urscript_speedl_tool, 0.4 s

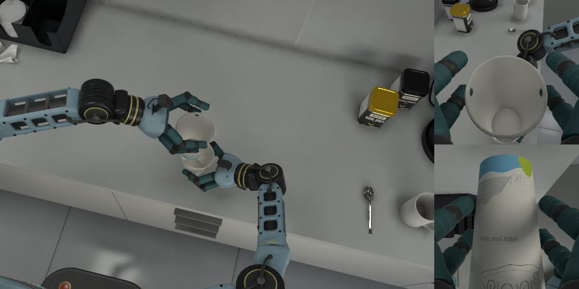R 28 1178 381, -81 48 35, -39 0 -92, 58, tips 19 -37 131, 19 37 131, -19 36 131, -19 -37 131. L 26 933 382, 90 43 -4, -5 0 -100, 71, tips 19 43 131, 19 -43 131, -19 -43 131, -19 43 131. Camera 1283, 7 94 35, 100 -7 0

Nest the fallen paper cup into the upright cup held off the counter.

speedl(in_tool([0.000, 0.000, 0.000, 0.00, 0.00, 0.00]), a=5) # right
rq_move(122) # right
set_thumb([0.000, 0.000, 0.000]) # right
set_index([0.000, 0.000, 0.000]) # right
set_middle([0.000, 0.000, 0.000]) # right
set_ring([0.000, 0.000, 0.000]) # right
speedl(in_tool([-0.027, 0.010, 0.033, 0.02, 0.00, 0.05]), a=5) # left
rq_move(93) # left
set_thumb([0.000, 0.000, 0.000]) # left
set_index([0.000, 0.000, 0.000]) # left
set_middle([0.000, 0.000, 0.000]) # left
set_ring([0.000, 0.000, 0.000]) # left
